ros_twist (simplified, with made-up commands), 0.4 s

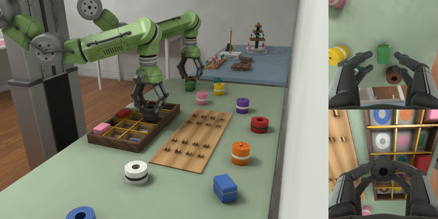R 385 -32 80, 0 0 -100, -100 0 0, 40, tips 18 -28 146, 18 28 147, -18 27 146, -18 -27 146. L 380 412 74, 0 0 -100, -99 11 0, 49, tips 18 32 147, 18 -32 147, -18 -33 147, -18 32 147. Base. Camera 807 -838 439, -39 84 -38, 91 40 -3

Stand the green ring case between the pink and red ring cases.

right_twist: {linear: {x: -0.001, y: 0.001, z: -0.004}, angular: {x: 0.00, y: 0.00, z: 0.00}}
right_gripper: {position: 0.025}
right_thumb: {thumb_x: 0.000, thumb_y: 0.000, thumb_z: 0.000}
right_index: {index_x: 0.000, index_y: 0.000, index_z: 0.000}
right_middle: {middle_x: 0.000, middle_y: 0.000, middle_z: 0.000}
right_ring: {ring_x: 0.000, ring_y: 0.000, ring_z: 0.000}
left_twist: {linear: {x: -0.001, y: 0.000, z: -0.013}, angular: {x: 0.02, y: 0.01, z: 0.02}}
left_gripper: {position: 0.045}
left_thumb: {thumb_x: 0.000, thumb_y: -0.008, thumb_z: 0.000}
left_index: {index_x: 0.000, index_y: 0.009, index_z: 0.000}
left_middle: {middle_x: 0.000, middle_y: 0.008, middle_z: 0.000}
left_ring: {ring_x: 0.000, ring_y: -0.009, ring_z: 0.000}
cmd_vel: {linear: {x: 0.000, y: 0.000}, angular: {z: 0.000}}
